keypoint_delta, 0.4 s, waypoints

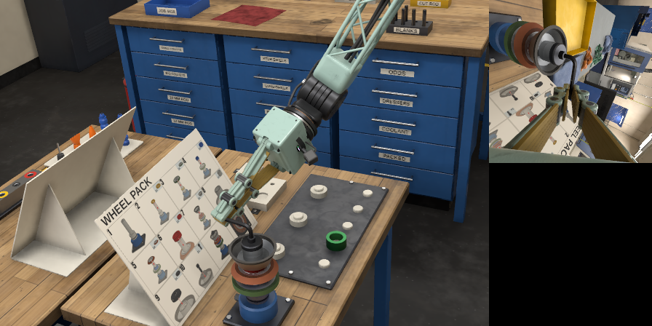R -108 745 1080, -67 46 -58, -25 -88 -41, 7. Camera 977, -5 50 86, 100 9 0

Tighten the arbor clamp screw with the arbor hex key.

R547498477462500570459512581
